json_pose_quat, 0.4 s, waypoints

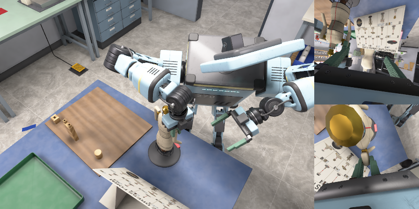R 426 -195 292, 0 0 -100, -61 79 0, 19. L 449 -19 333, 40 -79 -47, 89 45 -1, 110. Base. Camera 960 -208 1092, -64 -8 -76, -11 99 0
{"right": {"position": [0.426, -0.195, 0.292], "rotation": [0.001, -0.325, 0.946, -0.002], "gripper": 0.019}, "left": {"position": [0.449, -0.019, 0.333], "rotation": [0.438, 0.447, 0.731, -0.272], "gripper": 0.110}, "base": [0.000, 0.000, 0.000]}

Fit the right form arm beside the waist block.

{"right": {"position": [0.424, -0.193, 0.282], "rotation": [-0.002, -0.337, 0.942, -0.005], "gripper": 0.034}, "left": {"rotation": [0.437, 0.448, 0.731, -0.273]}}
